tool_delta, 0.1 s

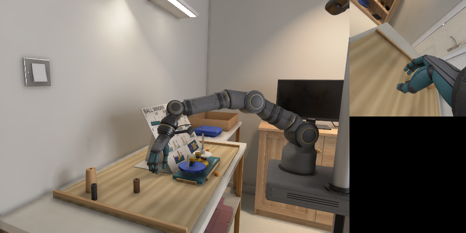R -49 295 748, 0 100 -1, -57 0 -82, 36, tips 12 15 105, 20 63 105, 5 63 105. Base. Camera 391, 0 15 99, 100 -1 0

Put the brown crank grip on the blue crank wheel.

R499501501500500500499t500500500i500500500m500499500 B539523497
